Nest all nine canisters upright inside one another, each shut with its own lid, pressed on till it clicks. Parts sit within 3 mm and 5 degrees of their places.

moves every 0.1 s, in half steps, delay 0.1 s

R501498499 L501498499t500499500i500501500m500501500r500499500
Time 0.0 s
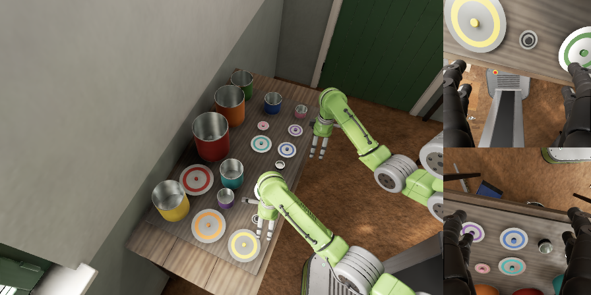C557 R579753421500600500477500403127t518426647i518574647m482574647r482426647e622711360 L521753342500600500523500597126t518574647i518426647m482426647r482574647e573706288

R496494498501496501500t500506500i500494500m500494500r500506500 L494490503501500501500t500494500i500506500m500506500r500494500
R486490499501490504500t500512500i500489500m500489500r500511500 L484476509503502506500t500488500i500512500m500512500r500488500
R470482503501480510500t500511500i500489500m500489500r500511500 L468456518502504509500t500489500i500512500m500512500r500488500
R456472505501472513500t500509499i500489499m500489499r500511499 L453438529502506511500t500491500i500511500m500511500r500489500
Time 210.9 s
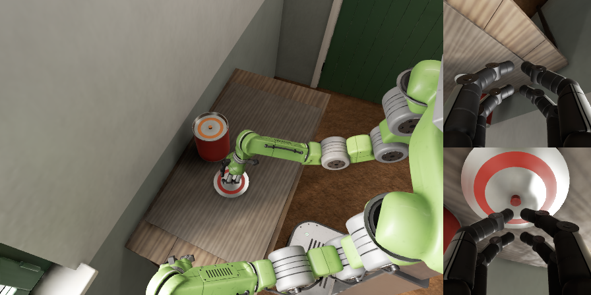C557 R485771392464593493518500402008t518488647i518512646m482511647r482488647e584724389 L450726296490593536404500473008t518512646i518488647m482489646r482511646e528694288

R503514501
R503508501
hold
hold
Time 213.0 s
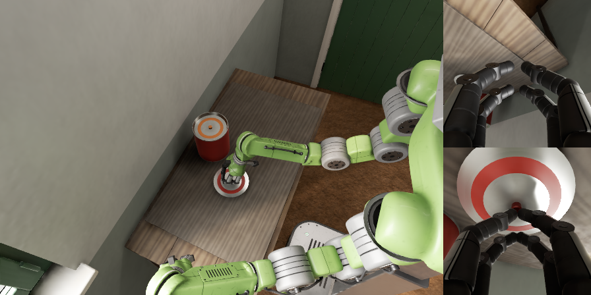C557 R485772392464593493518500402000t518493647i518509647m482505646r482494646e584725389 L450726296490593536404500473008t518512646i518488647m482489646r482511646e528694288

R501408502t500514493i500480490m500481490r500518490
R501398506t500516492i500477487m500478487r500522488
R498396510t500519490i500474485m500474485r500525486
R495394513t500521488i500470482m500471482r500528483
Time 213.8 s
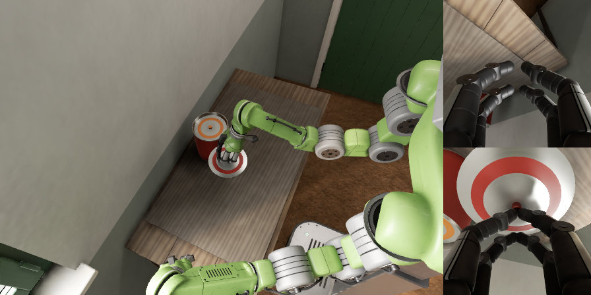C557 R482733397463593493518500402000t519494646i518509647m482504646r482495646e576709391 L450726296490593536404500473008t518512646i518488647m482489646r482511646e528694288

R474432569
R466450581
R467470583
R471486577
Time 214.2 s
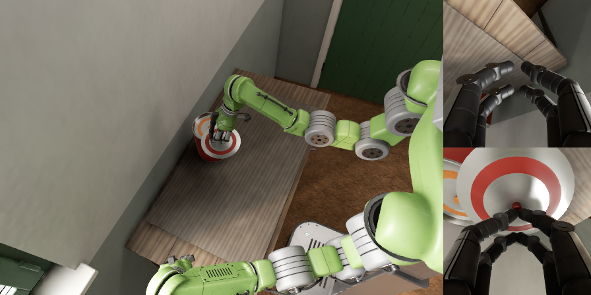C557 R476720411464593493518499402000t519494646i518509647m482504646r482495646e567697398 L450726296490593536404500473008t518512646i518488647m482489646r482511646e528694288

R476496561
R485500543
R494500523
R500500509t500523486i500467478m500469479r500531480
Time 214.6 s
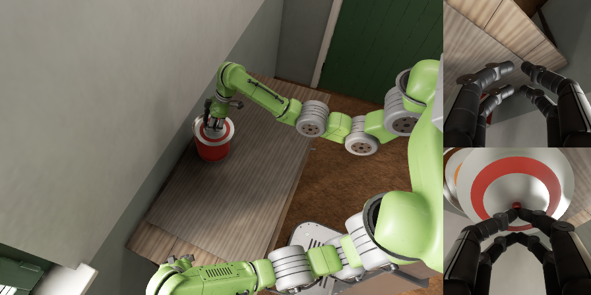C557 R471719422464593492519499402000t519494646i518509647m482504646r482495646e561693404 L450726296490593536404500473008t518512646i518488647m482489646r482511646e528694288

Rt500516492i500475486m500477487r500522488
Rt500512494i500482490m500484491r500516492
hold
R499500512m500483491
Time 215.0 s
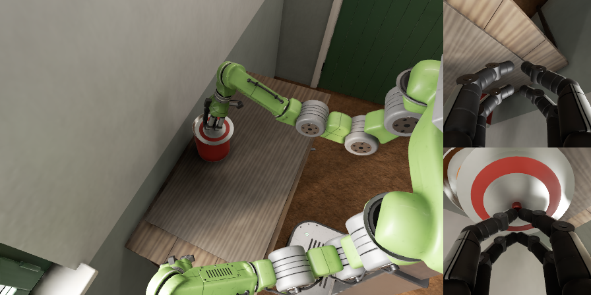C557 R471719423464593493518500402000t519494646i518509647m482505646r482494646e561693405 L450726296490593536404500473008t518512646i518488647m482489646r482511646e528694288

R493502526i500482491
R485510543
R479518557
R481530556t500513494i500480490m500481490r500518491
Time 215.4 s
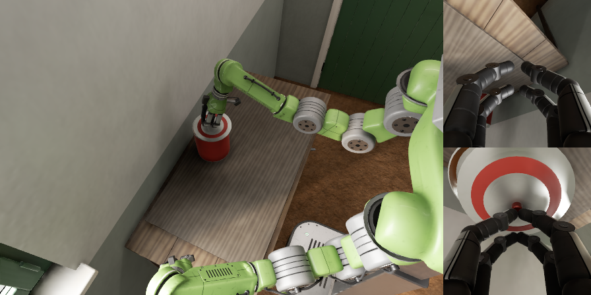C557 R468721429464593493518499402000t519494646i518509647m482505646r482494646e559691407 L450726296490593536404500473008t518512646i518488647m482489646r482511646e528694288

R486536540501500502500t500516492i500476487m500478487r500522488
R495536522t500518490i500473484m500474484r500525485
R502526508t500521489i500470482m500471482r500528483
R505520502t500519489i500472483m500473483r500526484
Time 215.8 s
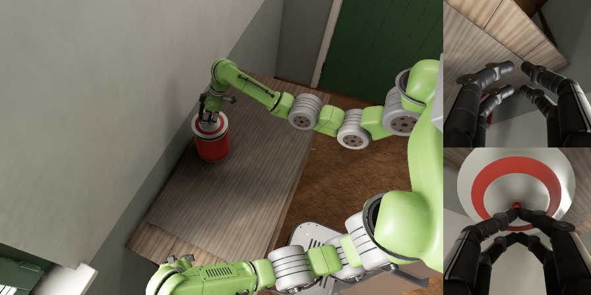C557 R465728437464593493518499402000t519494646i518509647m482505646r482495646e556692412 L450726296490593536404500473008t518512646i518488647m482489646r482511646e528694288

R504516500t500513494i500480490m500482491r500517491
R503518501t500512494i500482491m500483492r500516492
R503518501
R504520500m500483491
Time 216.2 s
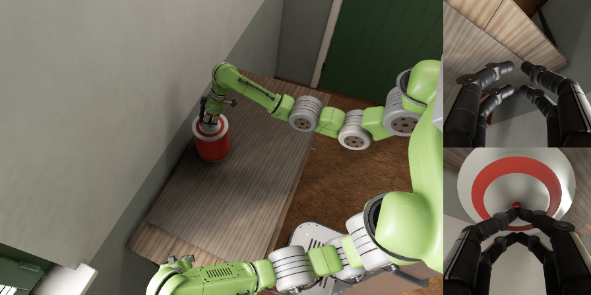C557 R465732437463593493518500402000t519494646i518509647m482505647r482494646e557694412 L450726296490593536404500473008t518512646i518488647m482489646r482511646e528694288

R506526499t500514492i500478488m500479488r500520489
R506536499t500517491i500475486m500476486r500523487
R506542499t500519489i500472483m500473483r500526484
R506546499t500522488i500469481m500470480r500529481
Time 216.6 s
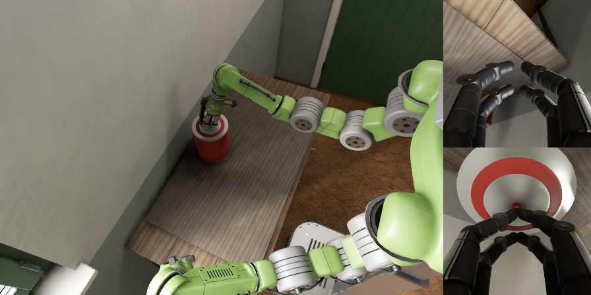C557 R465732437462592494518501402000t518494646i518509647m482505646r482495646e557695412 L451726296490593536404500473008t518512646i518488647m482489646r482511646e528694288

Rt500524486i500466478m500467477r500532478
Rt500525485i500464476m500466476r500533477
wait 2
R504528500
R504514500
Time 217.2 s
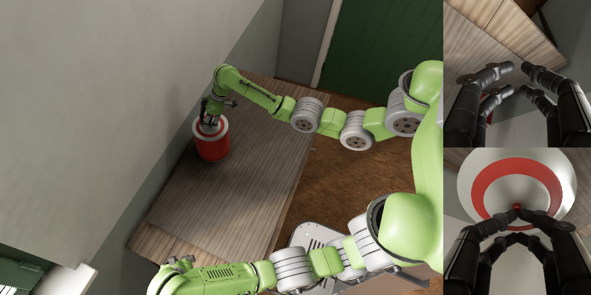C557 R465733437462592494518501402000t518494646i518509646m482504646r482495646e557696412 L450726296490593536404500473008t518512646i518488647m482489646r482511646e527694288

R503504501
R503494501
hold
hold
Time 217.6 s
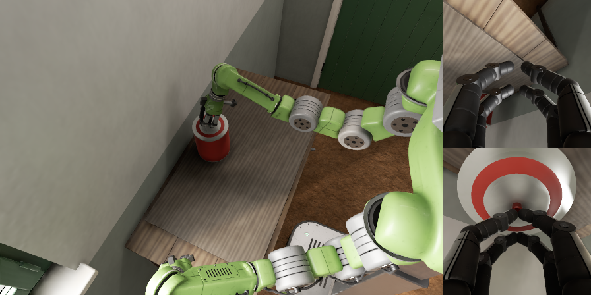C557 R465733437464593493518500402000t518494646i518509647m482504646r482495646e557695412 L450726296490593536404500473008t518512646i518488647m482489646r482511646e528694288

R504496500t500524486i500464477m500467477r500533478
R504498500t500514492i500476486m500479486r500521487
Rt500493499i500500497m500504498r500496498
Rt500480501i500518500m500523501r500478501
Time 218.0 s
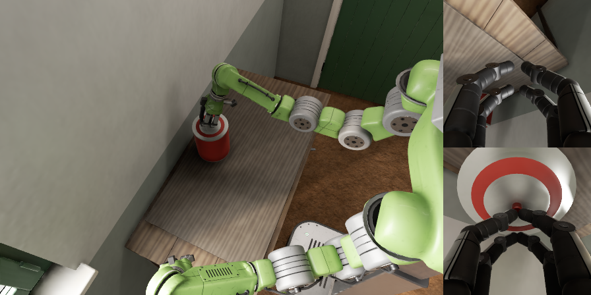C557 R465733437463593493518500402000t518494646i518509647m482504646r482495646e557695412 L450726296490593536404500473008t518512646i518488647m482489646r482511646e528694288

R503494501t500479501i500523500m500525501r500476501
R503492501t500481501r500480502
R504482500t500492500i500510500m500510500
R509470500i500502500
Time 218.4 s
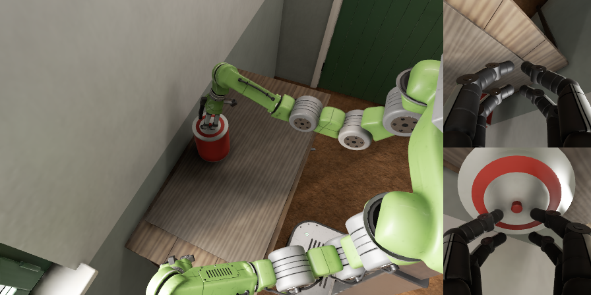C557 R465732437463593493518500402039t518473647i518528646m482527646r482474646e557694412 L450726296490593536404500473008t518512646i518488647m482489646r482511646e528694288

R524456499
R547452499
R571454499
R588464497
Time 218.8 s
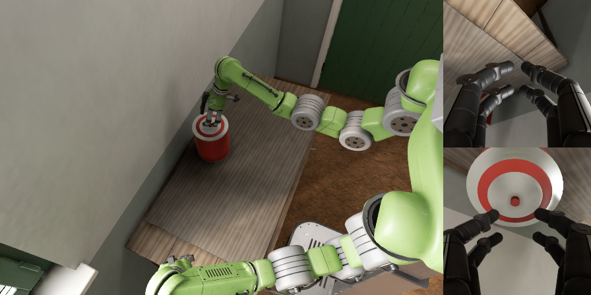C557 R468725437463593493518500402045t518470647i518530646m482530646r482471647e559693411 L450726296490593536404500473008t518512646i518488647m482489646r482511646e528694288

R588472497
R575480499
R555488502
R536496500
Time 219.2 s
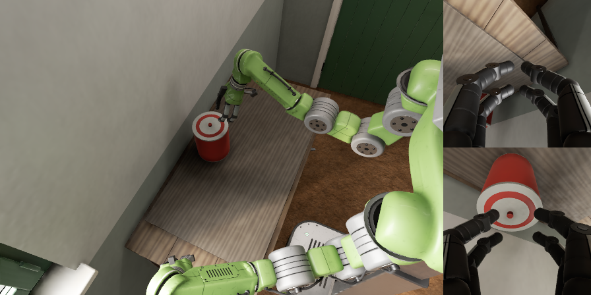C557 R484718436462592494518501402045t518470647i518530646m482530646r482471647e571695409 L450726296490593536404500473008t518512646i518488647m482489646r482511646e528694288

R520498499
hold
hold
hold
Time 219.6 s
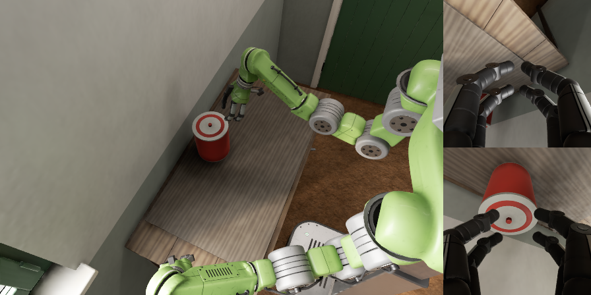C557 R490717436463593493518500402045t518470647i518530646m482530646r482471647e574695408 L450726296490593536404500473008t518512646i518488647m482489646r482511646e528694288

hold
hold
hold
hold
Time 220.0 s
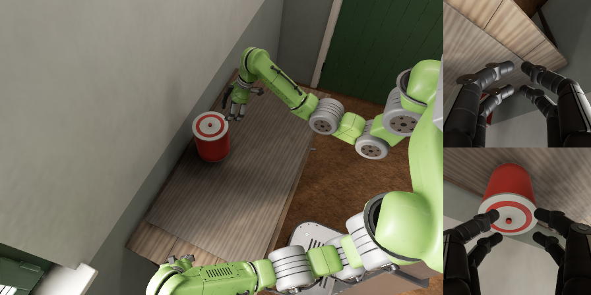C557 R490717436463593493518500402045t518470647i518530646m482530646r482471647e574695409 L450726296490593536404500473008t518512646i518488647m482489646r482511646e528694288

hold
hold
hold
hold
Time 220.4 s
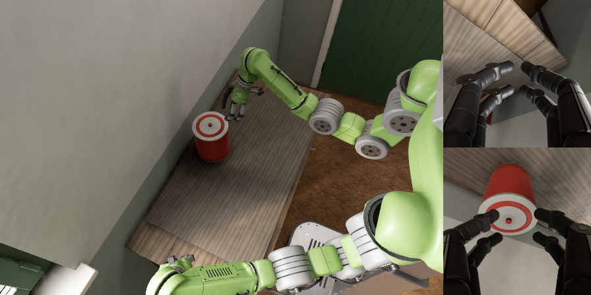C557 R490717436463593493518500402045t518470647i518530646m482530646r482471647e574695409 L450726296490593536404500473008t518512646i518488647m482489646r482511646e528694288

done
